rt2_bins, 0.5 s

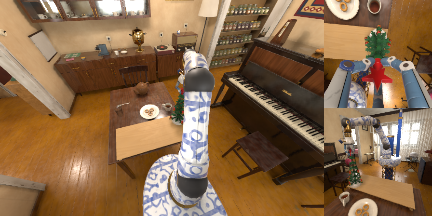R 552 -206 360, 0 0 -100, -44 -90 -1, 14, tips 0 -15 144, 12 8 144, -12 8 144. Base. Head -18 47. Camera 15 127 850, 65 -21 -73, -31 -95 0

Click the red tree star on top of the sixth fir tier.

0 128 129 131 128 128 128 252 128 107 140 152 142 148 105 142 148 128 128 128 128 128
